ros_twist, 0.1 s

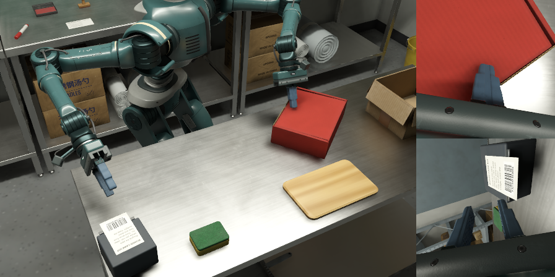R 214 -669 155, 80 -41 -45, -44 13 -89, 36. L 497 0 87, 37 -38 -85, -70 -71 1, 0. Base. Camera 794 -1239 994, -35 67 -65, 89 46 0

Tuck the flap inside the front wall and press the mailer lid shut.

right_twist: {linear: {x: -0.056, y: -0.060, z: -0.007}, angular: {x: 0.12, y: -0.04, z: -0.25}}
right_gripper: {position: 0.036}
left_twist: {linear: {x: 0.000, y: 0.000, z: 0.000}, angular: {x: 0.00, y: 0.00, z: 0.00}}
left_gripper: {position: 0.000}
cmd_vel: {linear: {x: 0.000, y: 0.000}, angular: {z: 0.00}}
